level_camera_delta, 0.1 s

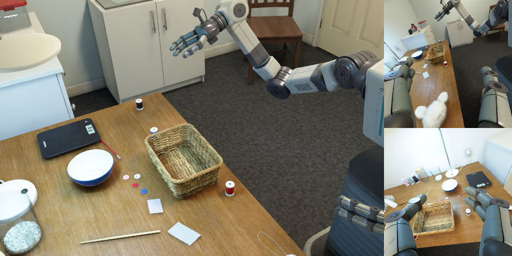R -58 493 1045, -79 38 -48, -42 24 88, 75, tips 0 -51 146, 12 41 147, -12 41 147. L 326 537 440, -45 26 85, 88 29 38, 126, tips 0 75 145, 12 -74 147, -12 -74 147. Camera 847, -2 61 79, 100 4 0

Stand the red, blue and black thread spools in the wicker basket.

R472539528508516493483t500509500i500490500m500490500 L500500500500500500500
